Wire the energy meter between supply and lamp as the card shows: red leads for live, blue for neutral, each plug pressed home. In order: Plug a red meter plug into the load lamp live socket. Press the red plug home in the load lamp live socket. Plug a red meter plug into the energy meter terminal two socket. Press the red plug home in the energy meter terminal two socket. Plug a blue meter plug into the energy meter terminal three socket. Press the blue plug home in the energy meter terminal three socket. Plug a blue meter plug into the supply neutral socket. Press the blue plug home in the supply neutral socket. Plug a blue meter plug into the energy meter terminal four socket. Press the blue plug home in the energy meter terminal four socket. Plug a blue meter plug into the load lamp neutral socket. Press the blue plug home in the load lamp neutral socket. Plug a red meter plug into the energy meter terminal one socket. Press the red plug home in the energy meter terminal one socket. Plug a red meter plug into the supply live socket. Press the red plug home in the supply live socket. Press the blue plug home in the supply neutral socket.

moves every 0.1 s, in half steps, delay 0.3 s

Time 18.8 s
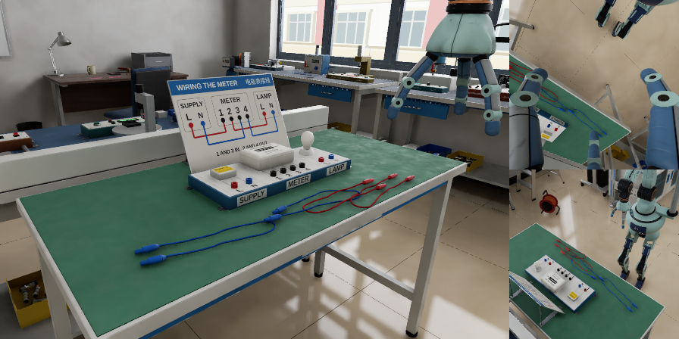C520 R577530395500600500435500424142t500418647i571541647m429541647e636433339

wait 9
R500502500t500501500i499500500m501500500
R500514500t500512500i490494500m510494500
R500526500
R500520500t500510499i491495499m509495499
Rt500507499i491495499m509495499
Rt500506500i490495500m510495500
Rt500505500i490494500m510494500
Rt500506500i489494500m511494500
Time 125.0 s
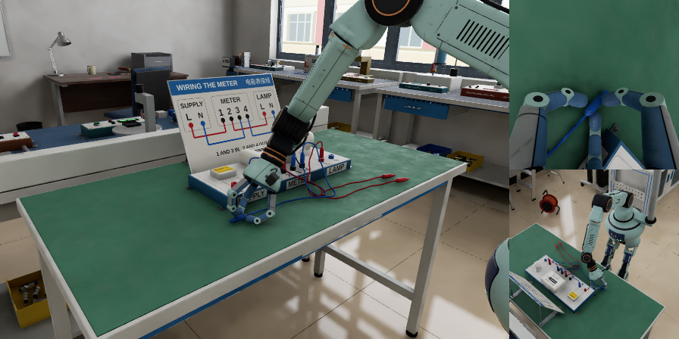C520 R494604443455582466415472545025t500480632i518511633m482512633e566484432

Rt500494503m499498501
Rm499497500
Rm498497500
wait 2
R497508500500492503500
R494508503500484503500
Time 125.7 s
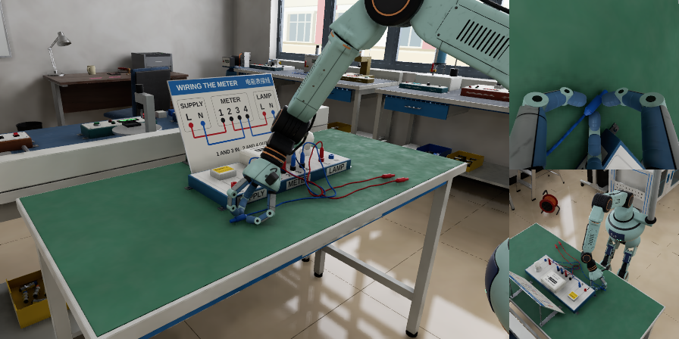C520 R494604443455582466415472545026t500479632i518511633m482511633e566484432

R493510504499488501500
R490510507500492500500t500504501i495497499m504499500
R491512505t500506500m505500501
R491512505m505501501
R493512504t500505500i496497500m505501501
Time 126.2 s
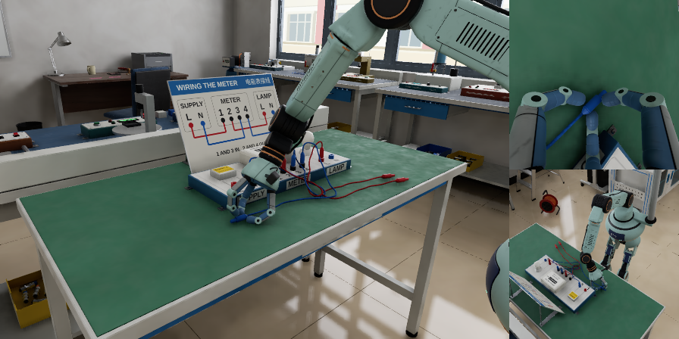C520 R494603443456582463413472540026t500477633i518511633m482507632e565485433

R494512503t500499500i496497501m500503501
Rm499503500
Rt500502499i498499499m503500499
Rt500505498i496498497m506499497
hold
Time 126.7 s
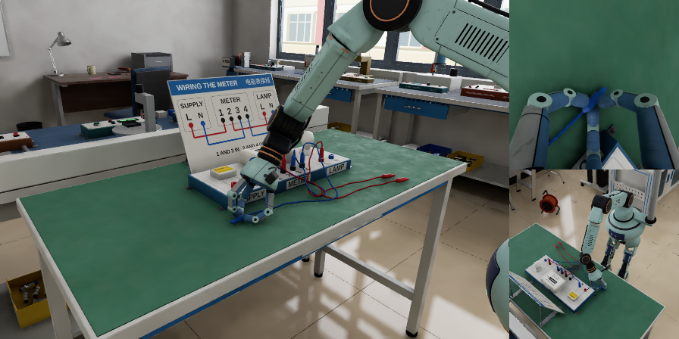C520 R493604443457582463412472539014t500483633i512507633m488505633e565486433

R496504501i495498497
R496492501t500504498m506498496
R494476503
R496458501t500505497i497498499m507496495
R497444503
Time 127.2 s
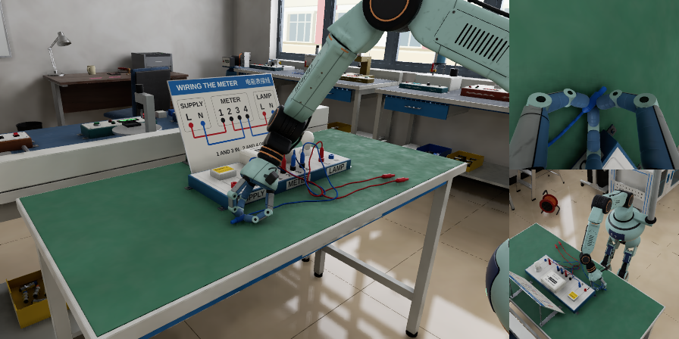C520 R493604443457582463412472539012t500483633i511506631m489505633e565486433

R500440503i499500501
R500444500t500504497i501501501m504494495
R501456499i501501501
R500474500
Rm503494496
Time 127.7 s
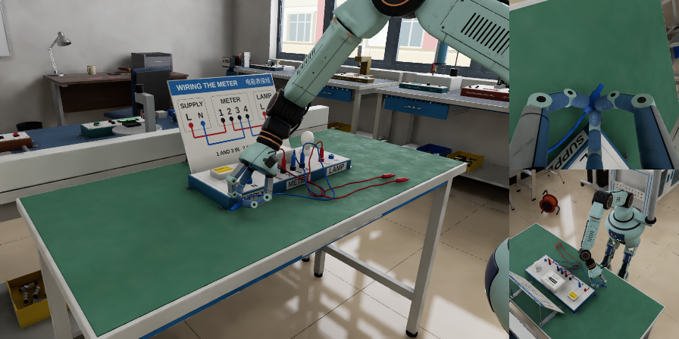C520 R492593443457582462412472538009t500484633i509505630m491507633e568479431

hold
hold
R511486512506498500500
R522468526513498499500
R534452542519496496500t500505497i501501501m503493496
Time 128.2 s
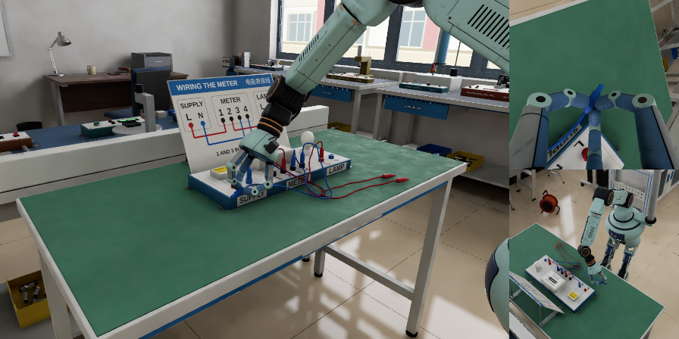C520 R492586443457582462412472538010t500483632i509505631m491507632e570475429

R541442552524494494500
R549440561529492493500
R556444568531492493500t500506497i499500501m504492495
R558454574533492491500t500506496i498499500m504491494
R560464576534492490500t500507496
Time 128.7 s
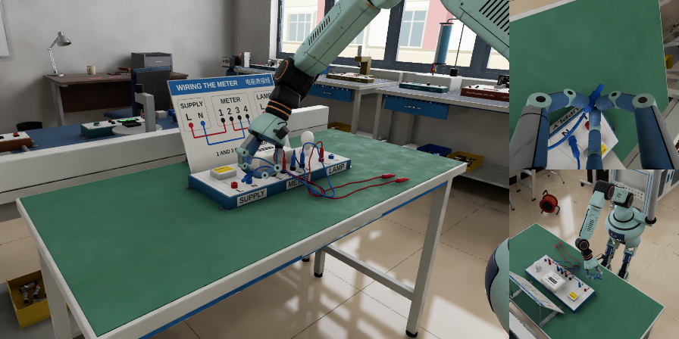C520 R499577452460587472410469531010t500483632i510506631m491507632e576467427

R562476579534492490500t500506496
R564486580536492489500
R564490583537490487500
R564494583536490486500
R565496582536490486500
